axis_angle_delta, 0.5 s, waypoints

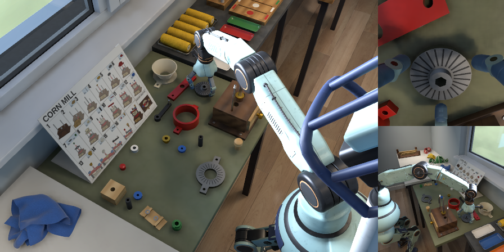R 338 -572 26, 0 0 -100, -99 -12 0, 84, tips 0 -50 147, 43 25 146, -43 25 146. Base. Camera 277 570 1190, 7 -62 -78, -99 -11 0

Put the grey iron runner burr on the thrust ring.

position: 0.0 0.0 -0.9; rotation: -0.84 -0.54 0.04 0.1; gripper: 7.7; thumb: 0.0 0.6 0.0; index: -0.5 -0.3 0.0; middle: 0.5 -0.3 0.0
base: 0.0 0.0 0.0
